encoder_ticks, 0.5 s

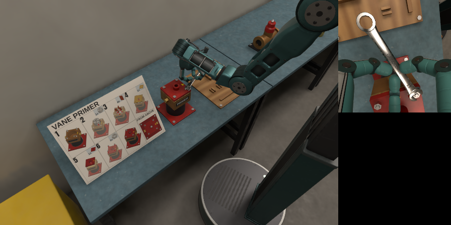R joints 0 16 90 -42 -95 -131, 450 -92 157, -22 -13 -97, -47 88 -1, 13, tips 0 -13 135, 15 9 137, -12 7 135. Torso joints 832. Base. Camera 96 670 950, 34 -52 -78, -85 -53 -2
2048,2228,3076,1570,971,556,13,0,-13,135,15,9,137,-12,7,135,832,0,0,2048

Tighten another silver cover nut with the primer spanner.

2051,2211,3102,1545,919,647,0,0,-12,135,10,6,133,-10,6,133,832,0,0,2048
